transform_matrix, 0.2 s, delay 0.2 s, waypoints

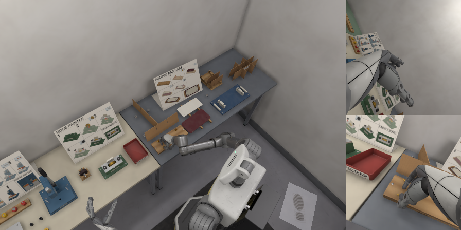R 597 -124 50, 9 27 -96, 97 -25 2, 5, tips 17 35 123, 19 66 124, 6 47 80, -11 44 71. L 508 452 487, 57 -81 17, -82 -57 2, 104, tips 9 10 133, 25 -112 135, 7 -113 135, -11 -113 131. Base. Camera 96 518 1735, 31 -45 -84, -79 -62 4
right matrix: 0.236 0.968 0.089 0.597 0.930 -0.252 0.268 -0.124 0.282 0.020 -0.959 0.050; gripper: 0.005; thumb: 0.017 0.035 0.123; index: 0.019 0.066 0.124; middle: 0.006 0.047 0.080; ring: -0.011 0.044 0.071
left matrix: -0.082 -0.821 0.565 0.508 0.156 -0.571 -0.806 0.452 0.984 0.022 0.175 0.487; gripper: 0.104; thumb: 0.009 0.010 0.133; index: 0.025 -0.112 0.135; middle: 0.007 -0.113 0.135; ring: -0.011 -0.113 0.131
base: 0.000 0.000 0.000

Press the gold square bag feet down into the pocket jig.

right matrix: 0.235 0.968 0.089 0.598 0.933 -0.250 0.261 -0.119 0.274 0.022 -0.961 0.042; gripper: 0.004; index: 0.018 0.066 0.124
left matrix: -0.083 -0.821 0.565 0.508 0.154 -0.571 -0.807 0.452 0.985 0.020 0.174 0.488
base: -0.001 0.001 -0.001
